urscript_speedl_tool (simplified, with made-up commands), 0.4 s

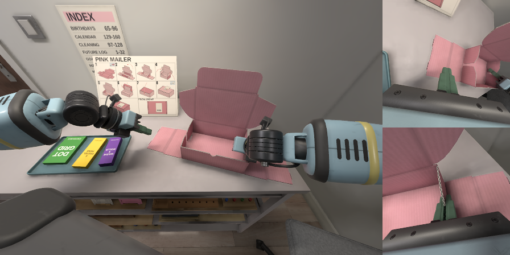R 211 397 317, 17 78 60, 96 0 -28, 2. L -167 342 353, 54 76 37, 84 -48 -25, 0. Base. Camera 427, 0 67 74, 100 0 0

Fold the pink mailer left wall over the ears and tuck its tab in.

right: speedl(in_tool([0.000, 0.000, 0.000, 0.00, 0.00, 0.00]), a=5)
right: rq_move(255)
left: speedl(in_tool([-0.014, -0.085, 0.002, -0.13, 0.06, -0.07]), a=5)
left: rq_move(255)
set_base([0.000, 0.000, 0.000])
